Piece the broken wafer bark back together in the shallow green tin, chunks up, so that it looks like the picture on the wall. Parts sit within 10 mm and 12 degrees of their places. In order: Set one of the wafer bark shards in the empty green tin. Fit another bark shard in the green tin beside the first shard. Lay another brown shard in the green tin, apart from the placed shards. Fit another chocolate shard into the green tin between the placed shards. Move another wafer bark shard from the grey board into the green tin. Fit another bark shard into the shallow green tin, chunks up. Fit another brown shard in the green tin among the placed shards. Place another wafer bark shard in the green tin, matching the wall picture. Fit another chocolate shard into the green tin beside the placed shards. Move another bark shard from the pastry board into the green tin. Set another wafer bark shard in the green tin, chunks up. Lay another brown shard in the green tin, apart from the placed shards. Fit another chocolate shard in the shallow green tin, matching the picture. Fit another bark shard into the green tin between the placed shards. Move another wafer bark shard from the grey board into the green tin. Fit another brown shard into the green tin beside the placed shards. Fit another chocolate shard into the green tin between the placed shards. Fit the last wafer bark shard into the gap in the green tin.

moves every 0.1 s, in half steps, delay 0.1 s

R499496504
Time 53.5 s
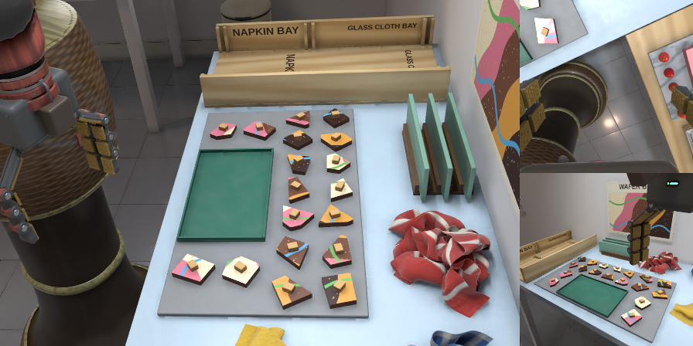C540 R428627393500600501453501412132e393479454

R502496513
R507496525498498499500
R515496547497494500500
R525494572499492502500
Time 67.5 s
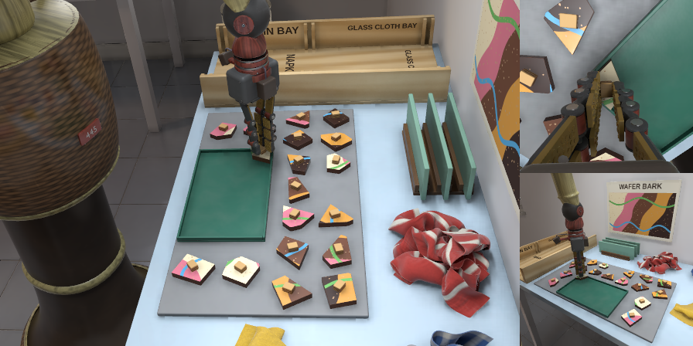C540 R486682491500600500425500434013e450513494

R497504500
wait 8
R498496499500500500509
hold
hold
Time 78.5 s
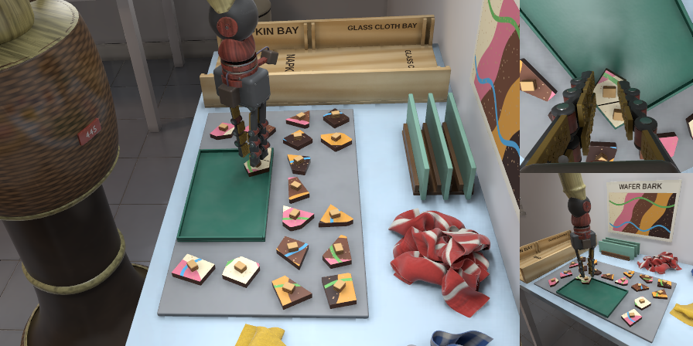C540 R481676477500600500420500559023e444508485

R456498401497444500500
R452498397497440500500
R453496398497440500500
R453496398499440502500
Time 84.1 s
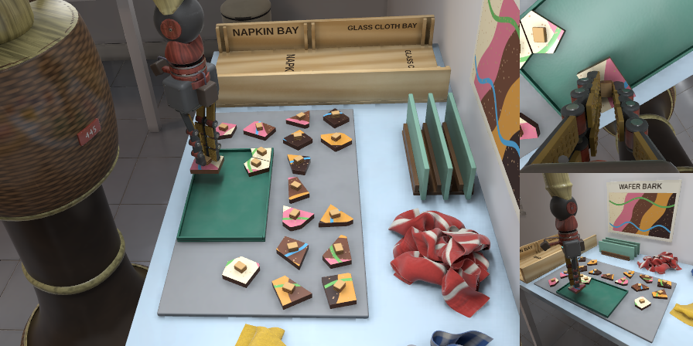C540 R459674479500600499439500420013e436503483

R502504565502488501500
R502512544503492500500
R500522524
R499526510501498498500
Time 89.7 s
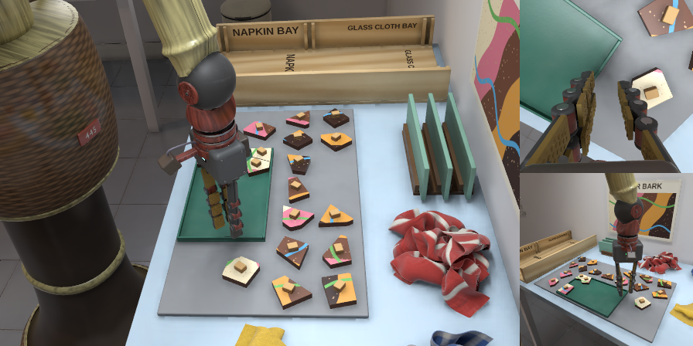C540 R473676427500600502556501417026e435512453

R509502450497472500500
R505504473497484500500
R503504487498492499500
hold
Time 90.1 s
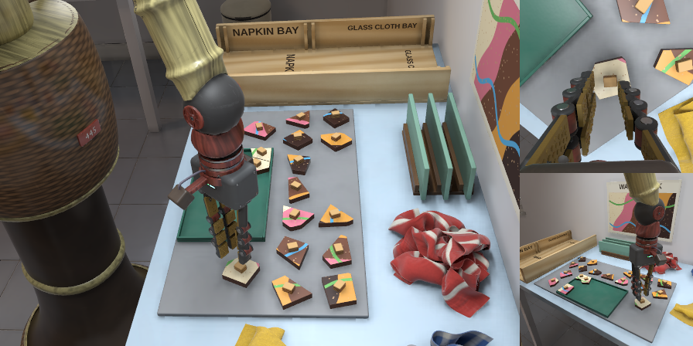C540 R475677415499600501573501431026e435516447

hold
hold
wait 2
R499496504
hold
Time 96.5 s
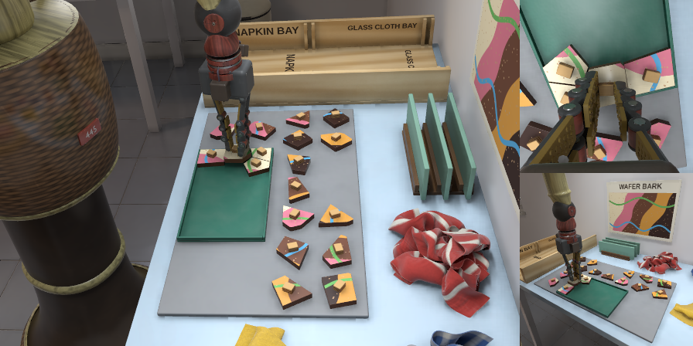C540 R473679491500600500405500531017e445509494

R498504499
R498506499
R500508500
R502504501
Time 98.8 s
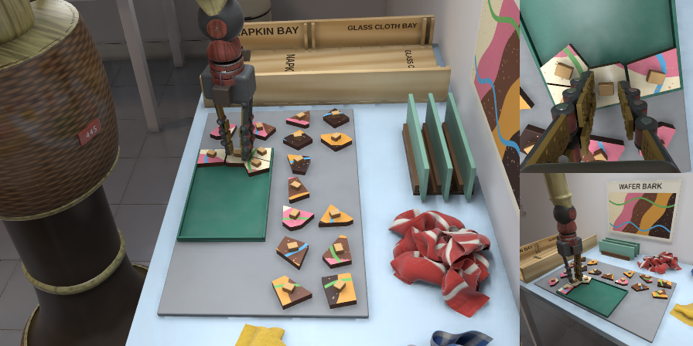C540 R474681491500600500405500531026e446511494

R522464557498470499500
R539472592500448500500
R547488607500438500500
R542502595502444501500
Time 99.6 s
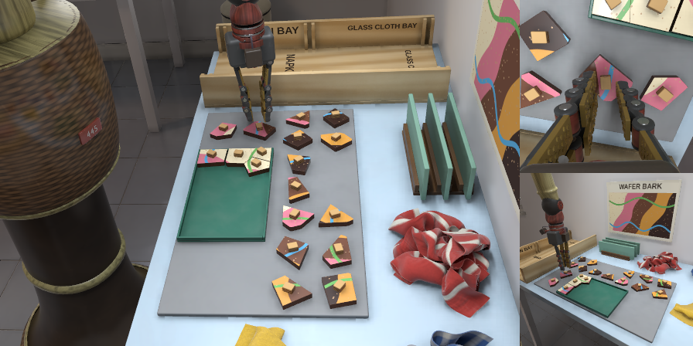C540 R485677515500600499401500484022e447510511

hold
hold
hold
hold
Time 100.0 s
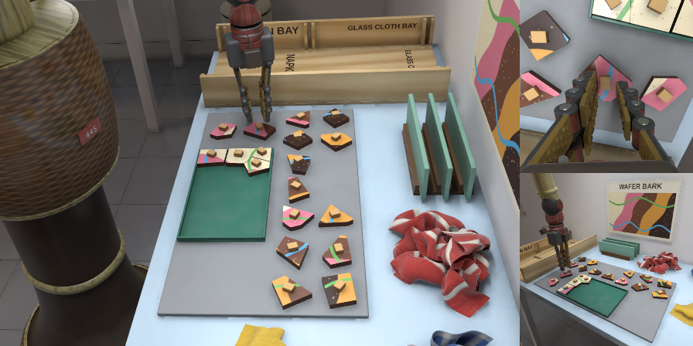C540 R485678515500600499401500484022e447510511

R499496502
hold
hold
hold
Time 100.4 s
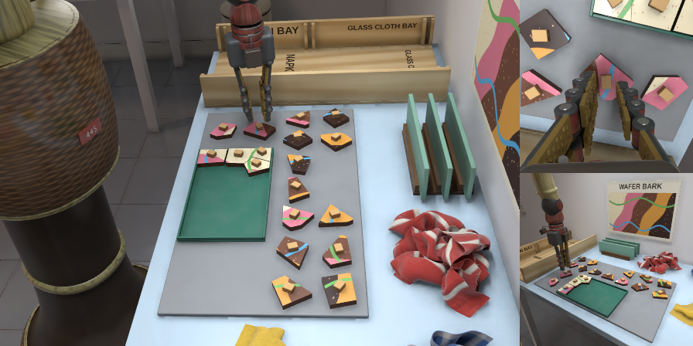C540 R485677515501600499401500484022e447510511

R498504499502498501500
R498512499
R497520497
R496522499
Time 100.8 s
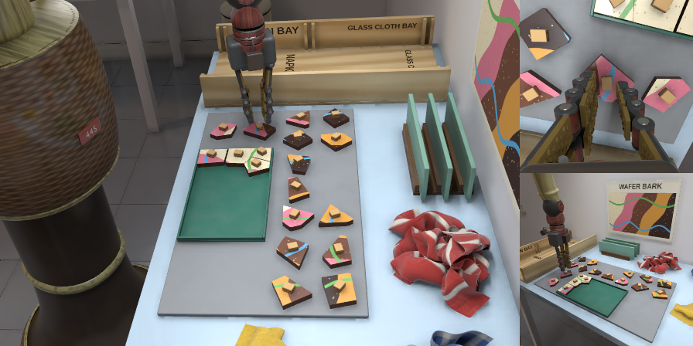C540 R485680515500600500401500483022e449512511

R496518499
R499510502
hold
hold
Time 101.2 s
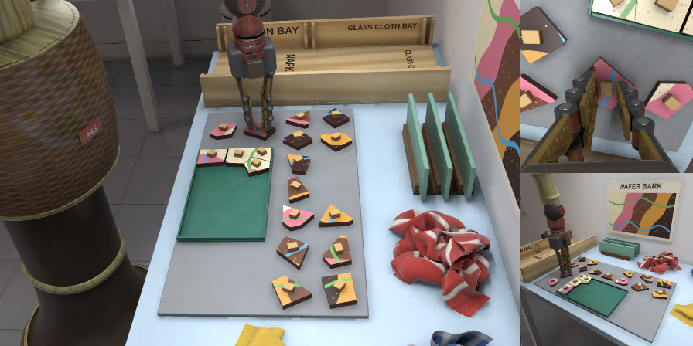C540 R485683515500600500401500483022e450515511

hold
R497498497501500498489
hold
R498498499500500500500
hold
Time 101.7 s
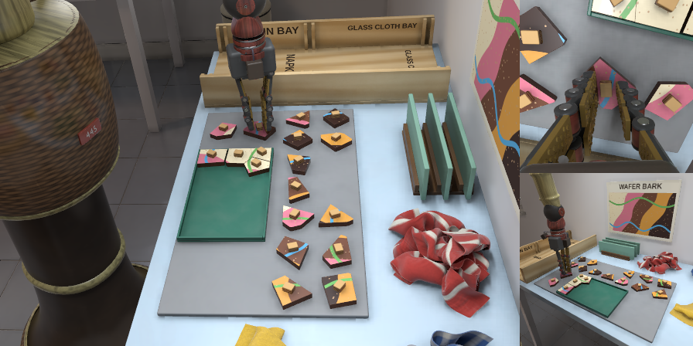C540 R485684515500600500401500483022e450515511

R497496500
hold
hold
hold
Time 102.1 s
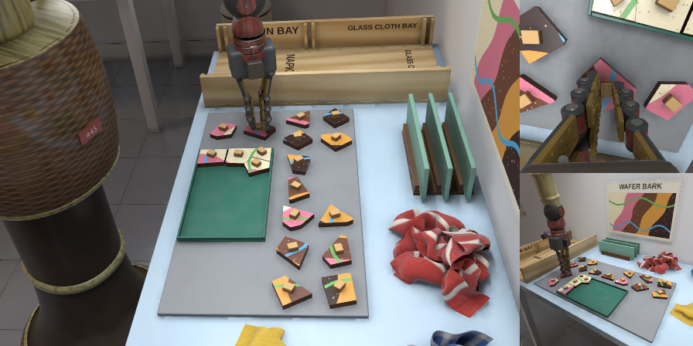C540 R485683515500600500401500483013e450515511

R498482499
R498466499500498500500
R495456496500490500500
R491458492500476500500
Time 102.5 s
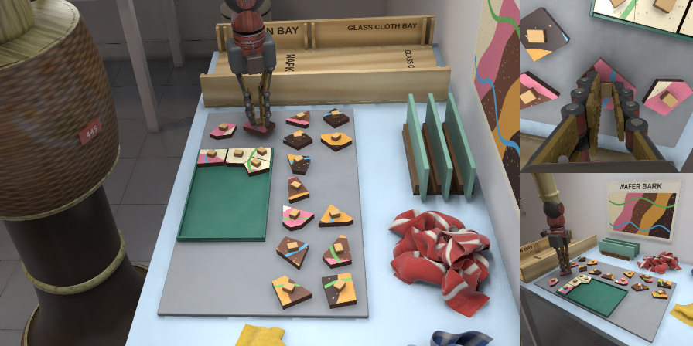C540 R485678515500600500402500480013e448511511

R486466485500456500500
R484472478500438500500
R478484473500422500500
R478492470498412499500
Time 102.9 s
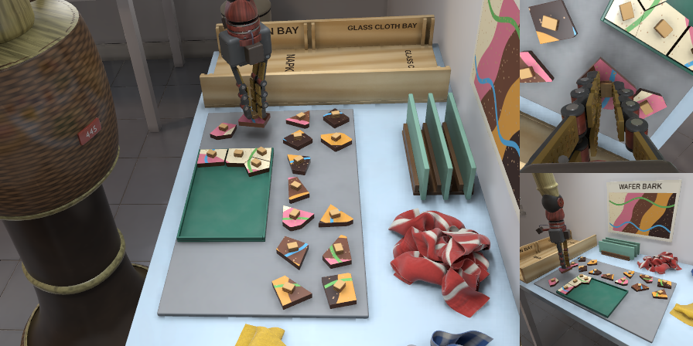C540 R482673511500600500418501443013e444506508

R474498469497406500500
R475496471499406502500
R475496471500406500500
R474496469500406500500
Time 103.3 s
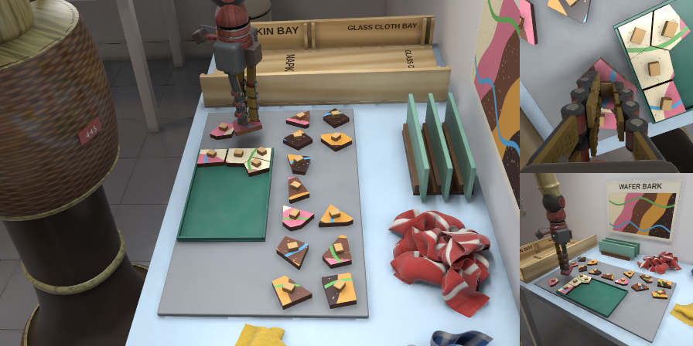C540 R478673506500600500462500408013e443505505

R474498469500404500500
R477496469497404500500
R475498471497406500500
R475496471500406500500
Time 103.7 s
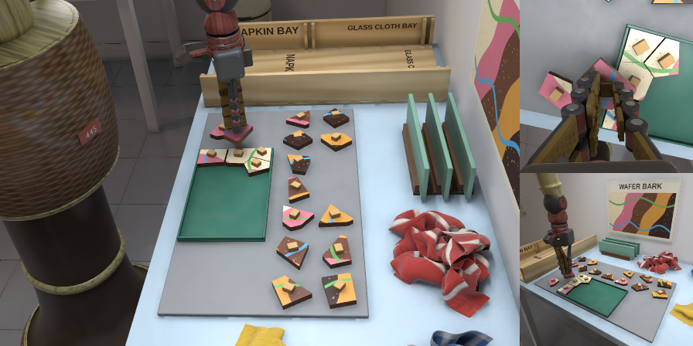C540 R473673499500600500528500404013e442504501

R477496469500406500500
R477496469498406499500
R474498469497404500500
R475496471499404502500
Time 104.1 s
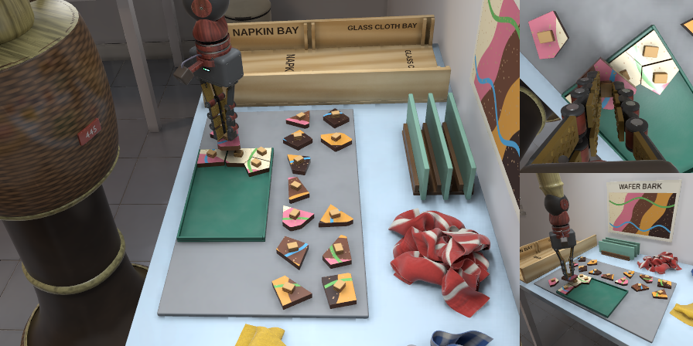C540 R469673493501600500581500441013e440503496

R477496469499406502500
R477496469500406500500
R475498471500406500500
R477496469498408499500
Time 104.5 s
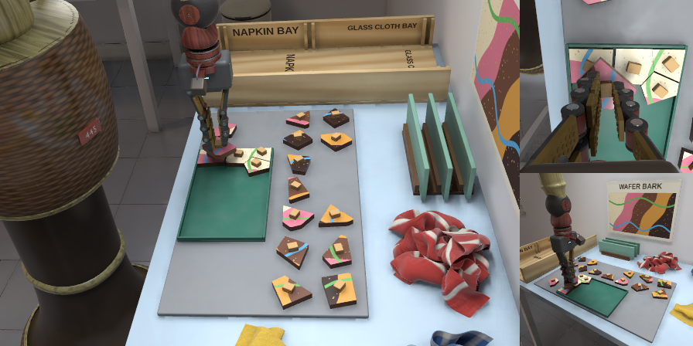C540 R464673486500600500599500513013e439503490

R477496472498416499500
R480498477500426500500
R488506484500446500500
R491514489499464502500
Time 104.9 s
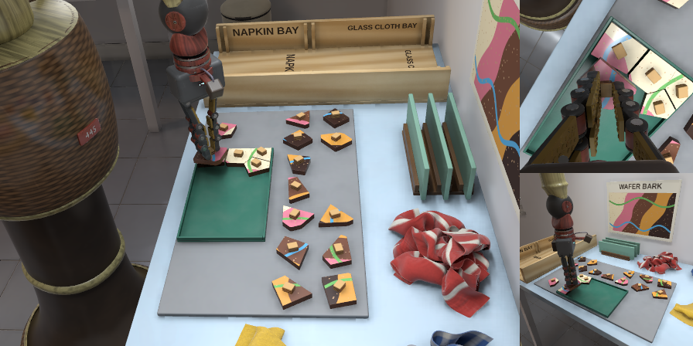C540 R461674482500600500582500557013e438502487

R492520493500480500500
R495522496500490500500
R496516499
hold
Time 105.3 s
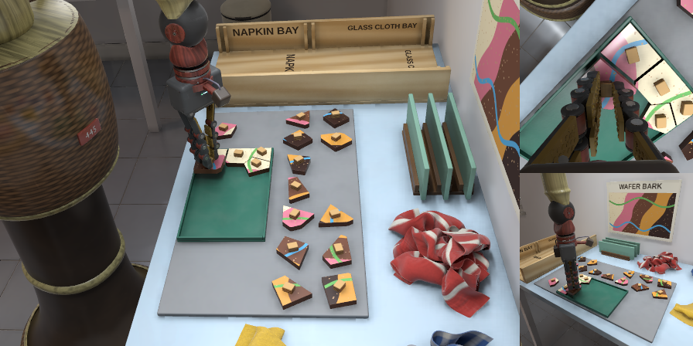C540 R460678481500600500574500568013e440506485

hold
R496496499
hold
hold
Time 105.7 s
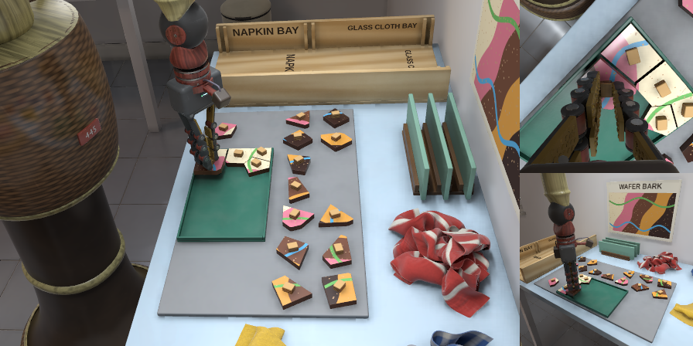C540 R460679481500600500574500567013e441507485

R498498499
R498502499
R497504497
R496508499
R497508500
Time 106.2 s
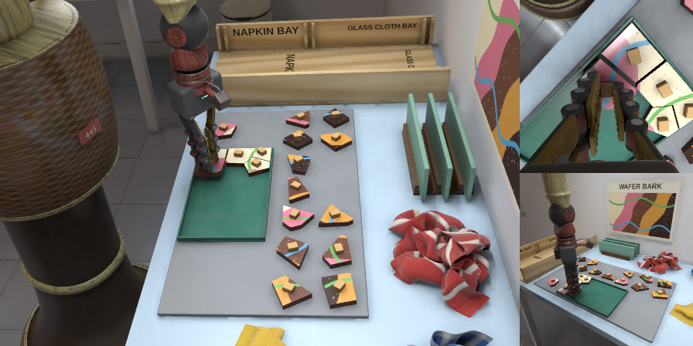C540 R460680481500600500574500567013e441508485

R495508503
R495504503
R495504503
R497504500
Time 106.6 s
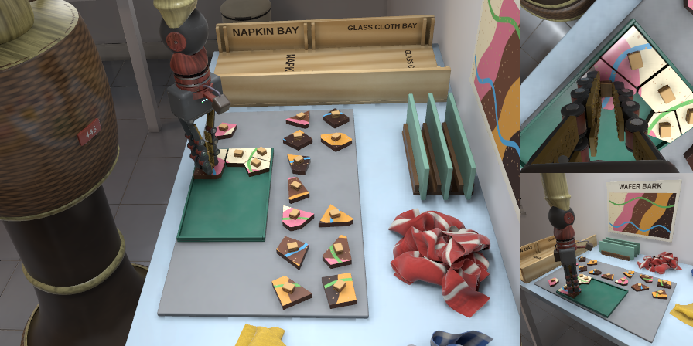C540 R459682481500600500574500567013e442510485

hold
hold
hold
R497496500500500500509
hold
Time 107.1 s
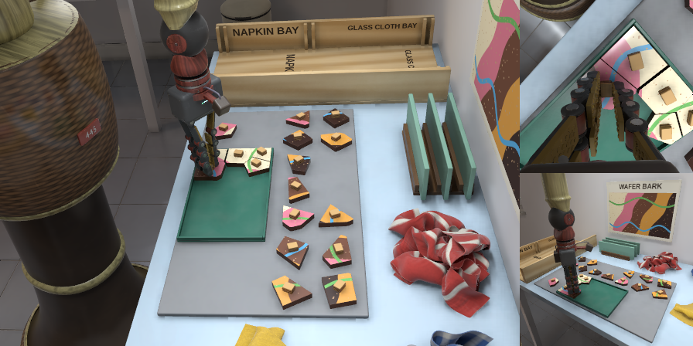C540 R459683481500600500574500567013e443510485

hold
hold
hold
hold
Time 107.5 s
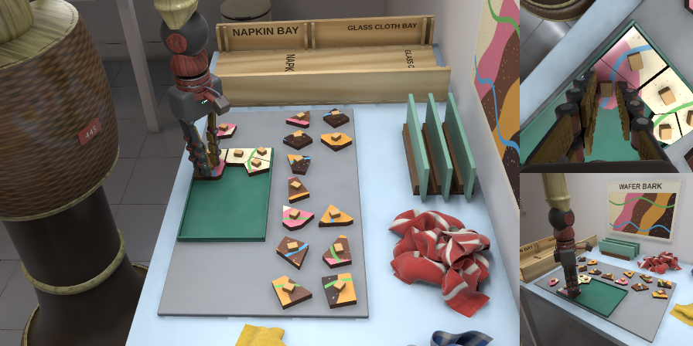C540 R459682481500600500574500567022e443510485

R496490499
R496478499
R502466494500504497500
R514464483500514497500
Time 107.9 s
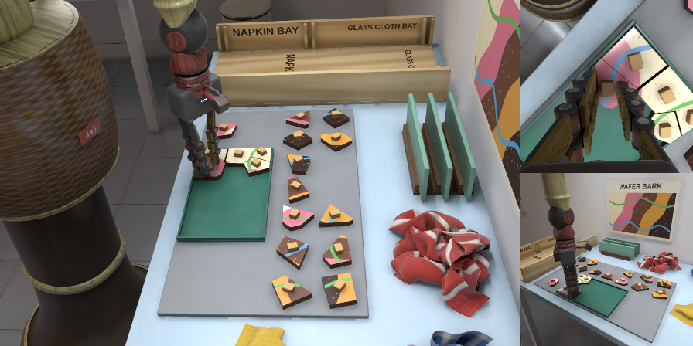C540 R459680481500600500574500567022e441507485

R530472468500530500500
R552484450502548501500
R570494434502564501500
R582498420500578500500
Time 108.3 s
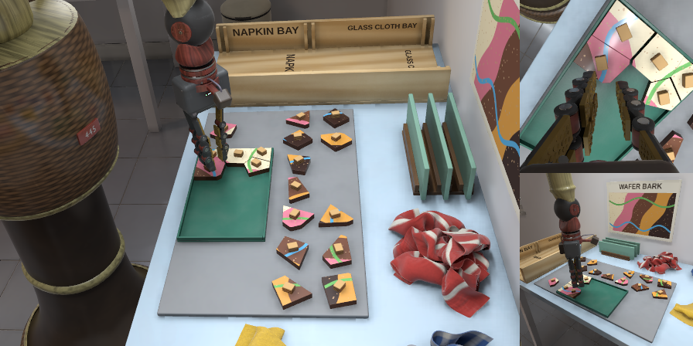C540 R465676476501600500586500552022e440505482

R592496413498586499500
R593496411498590499500
R588496414500586500500
R578496425498576499500
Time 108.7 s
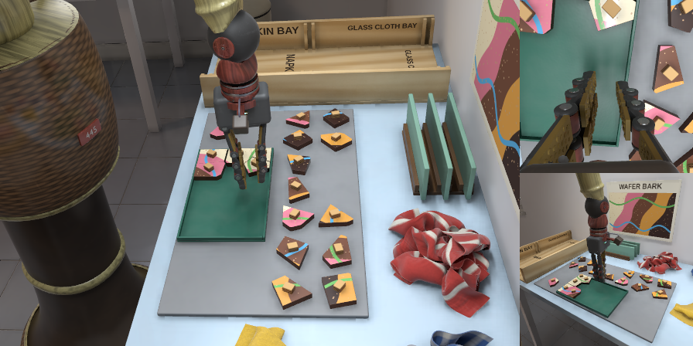C540 R484676459500600500600500496022e444510473

R562496440498560499500
R542500457498542499500
R525504474498528499500
R512504486498516499500
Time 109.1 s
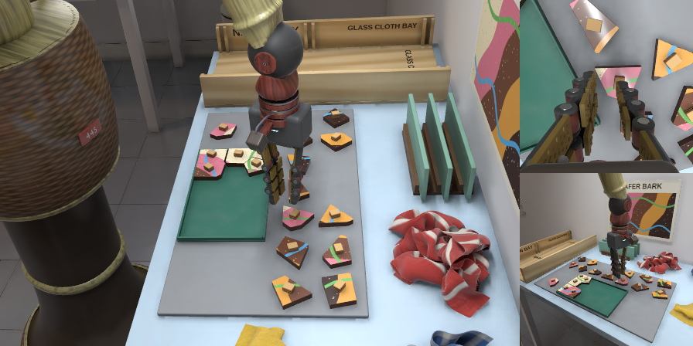C540 R498676446499600500588501453022e448516467

R504502495
R500500497
hold
hold
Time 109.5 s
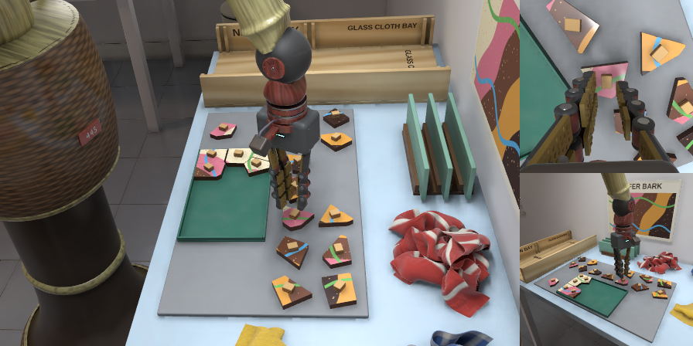C540 R500677444500600500585500447022e449518466

hold
R497496500
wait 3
R497504500
R497512500
R496520499
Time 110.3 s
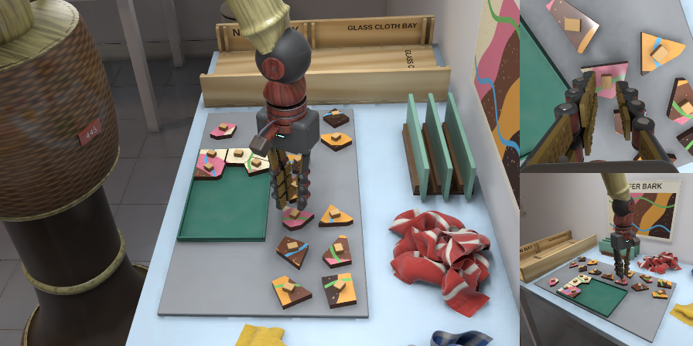C540 R500678444500600500585500447022e449519466

R497520500
R497516500
R498510499
R498504499
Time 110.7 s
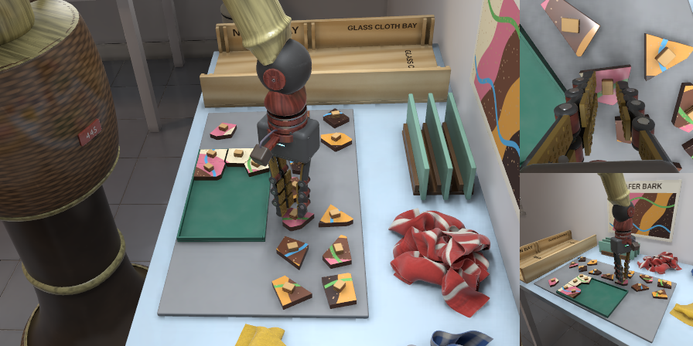C540 R500682444500600500585500447022e451522466

hold
hold
R496496499501500498489
hold
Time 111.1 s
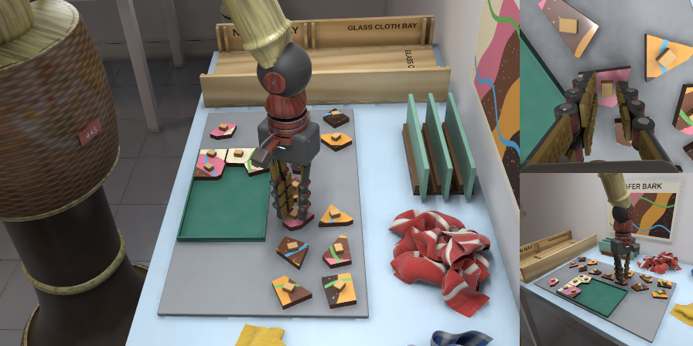C540 R500683444500600500585500447022e451523466

hold
hold
hold
hold
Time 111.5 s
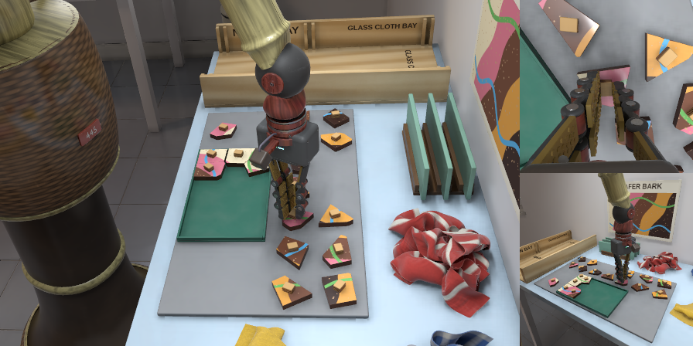C540 R500683444500600500585500447013e451523465

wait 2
R497482500
R497468500500502500500
R495458506500510500500
R487458518500522500500
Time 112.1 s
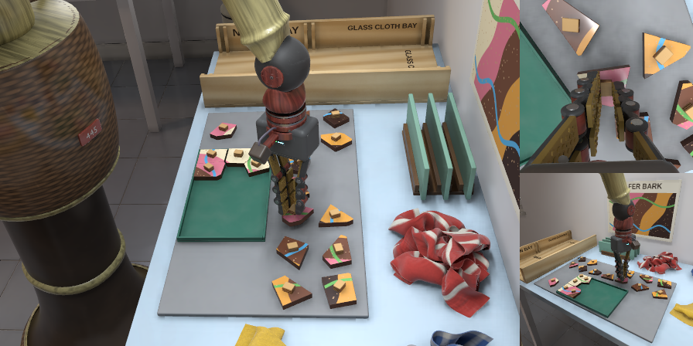C540 R500679444500600500584500446013e450521466

R478464531500538500500
R472472542500554500500
R464484554500568500500
R462492559500576500500
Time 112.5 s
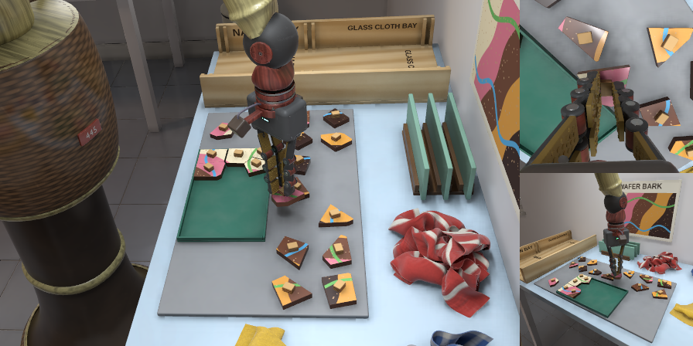C540 R495673451500600500564499423013e447513470

R459498562503580500500
R460498561503582500500
R463496555503574500500
R468498549500562500500
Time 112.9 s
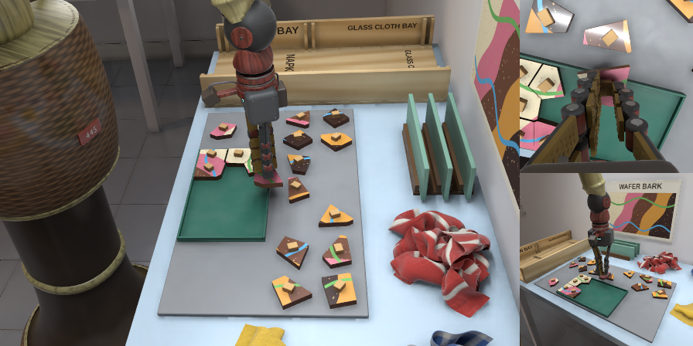C540 R488673464500600500513500401013e445509477

R477504536500546500500
R482514524502532501500
R490522512503518500500
R493524505503508500500
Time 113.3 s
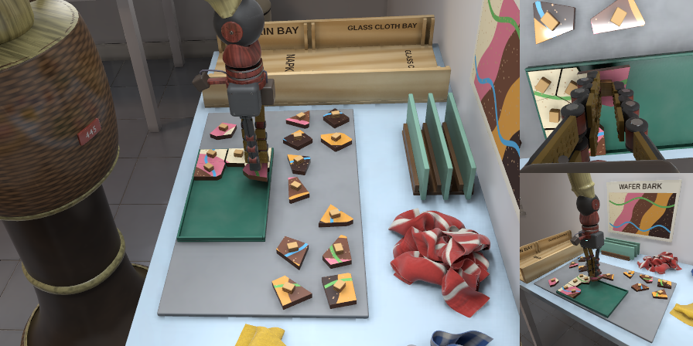C540 R483676471500600500483500402013e445510481

R497514500
R498502499500502500500
hold
hold
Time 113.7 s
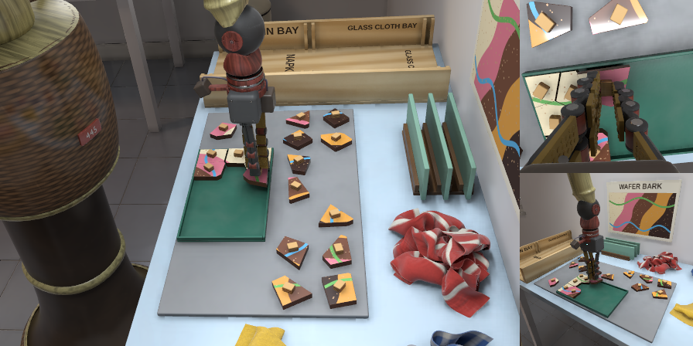C540 R483678471500600500481500402013e446511481

hold
R496500499
R496504499
R496506499
R497508500
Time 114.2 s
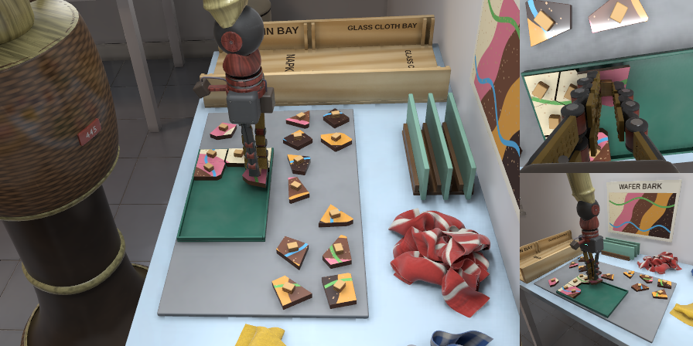C540 R483679471500600500481500402013e447512481

R499508502
R502506504
R503504503
R500504500
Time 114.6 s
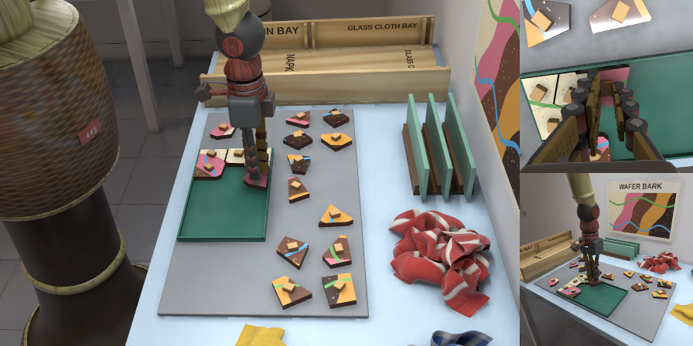C540 R483681472500600500481500402013e448514481

hold
hold
hold
hold
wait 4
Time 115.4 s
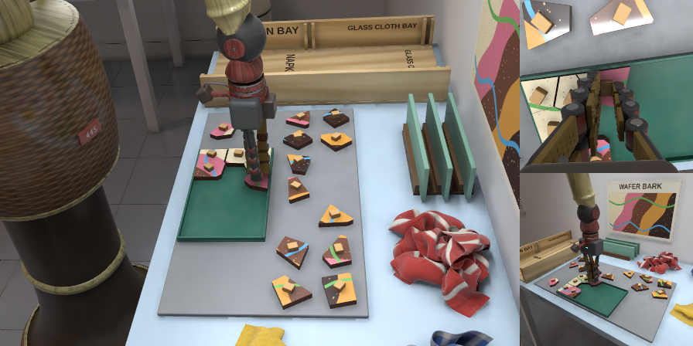C540 R484682472500600500481500402013e448514481

R497496500500500500509
hold
hold
hold
hold
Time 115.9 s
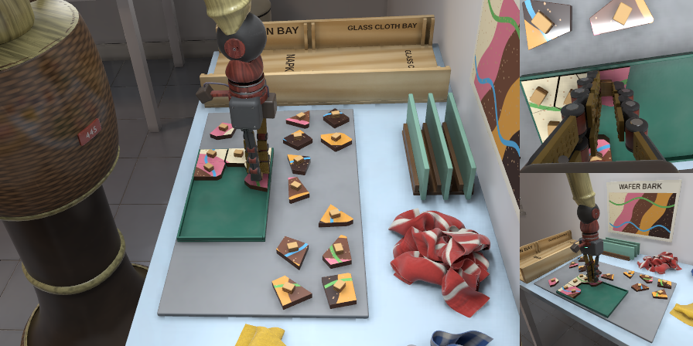C540 R484682472500600500481500402015e448514481

hold
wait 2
R497494500
R497480500
R497468503498500499500
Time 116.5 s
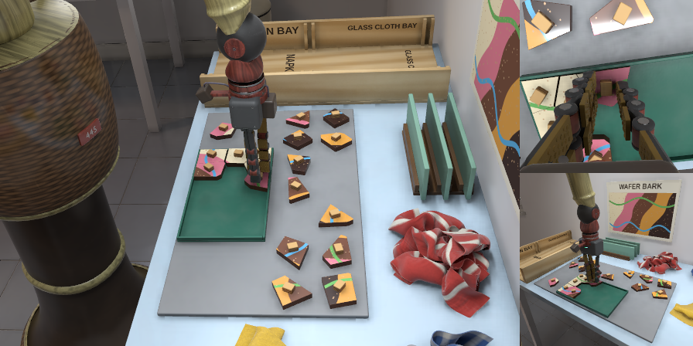C540 R484682472500600500481500402022e448514481

R493462515498504499500
R482470532500508500500
R474482554501512498500
R467492575500518500500
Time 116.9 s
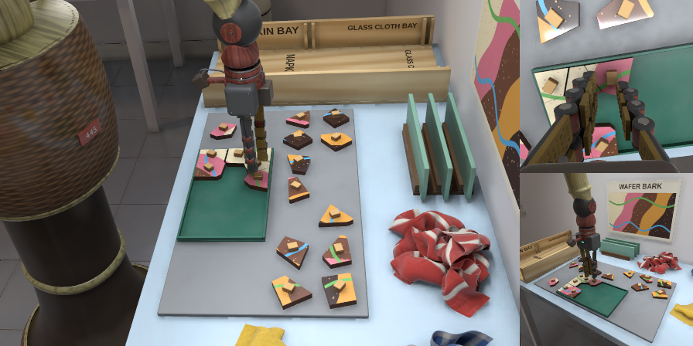C540 R482676475500600499478500402022e445509484

R461496591500522500500
R457498601502526501500
R454498605503526500500
R453498603503526500500
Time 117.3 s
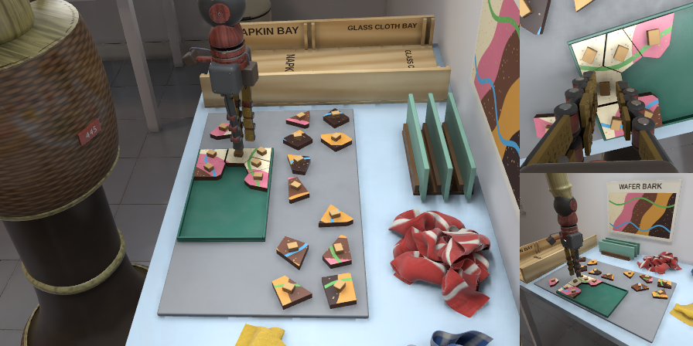C540 R475675492500600499464499407022e444506496

R460496592501522498500
R464500575503518500500
R477504554503514500500
R483508535502510501500
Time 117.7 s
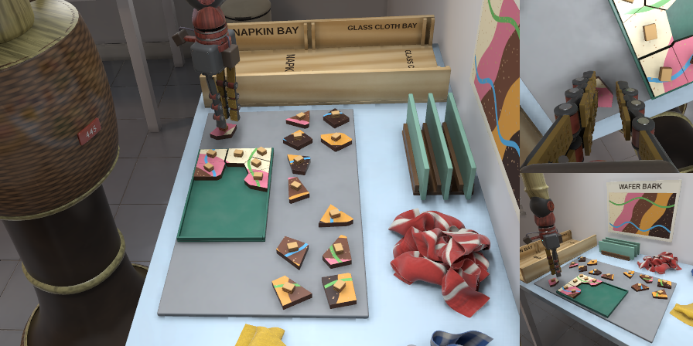C540 R467675511501600499450500413022e441505509

R491508519
R495504509
hold
R496498499501502498500
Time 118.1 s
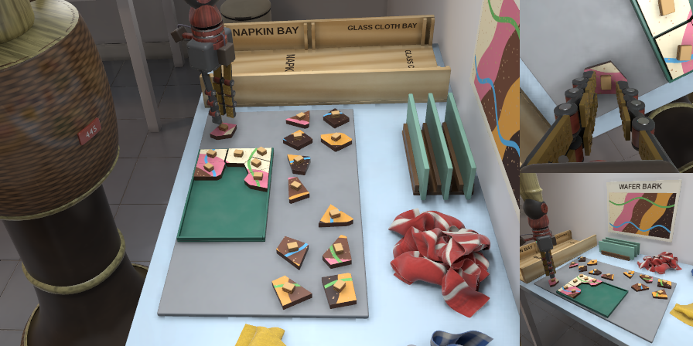C540 R465677517500600499446500416022e442506513

hold
R498498499500500500500
hold
hold
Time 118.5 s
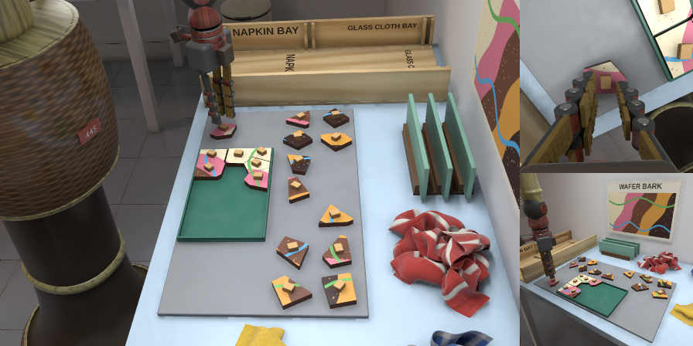C540 R465678517501600500446500416022e442506513

R497504500500504500500
R497512500500506500500
R497520500
R498520499
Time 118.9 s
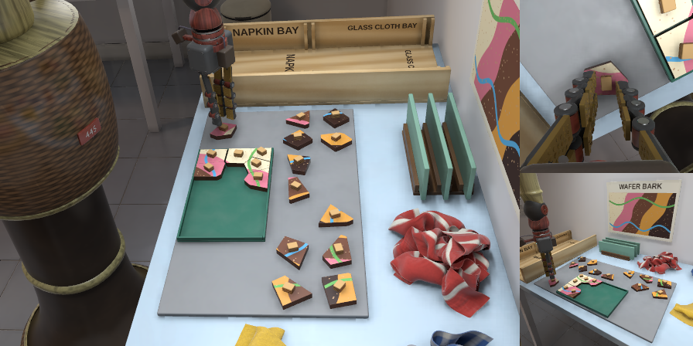C540 R465679517500600500444500417022e443508514

R498516499
R498510499
R497504500
hold
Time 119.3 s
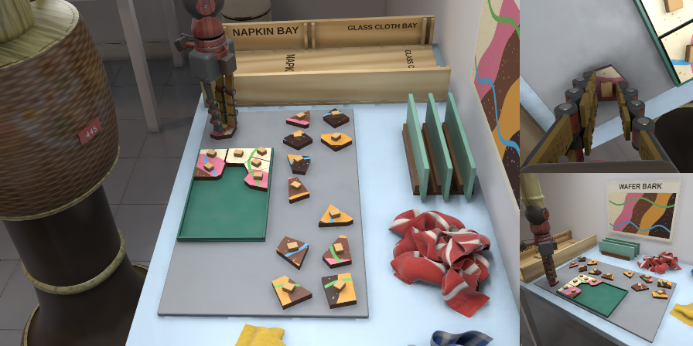C540 R465683517500600500444500417022e445511514

hold
R498496499501500498489
hold
R497498497500500500500
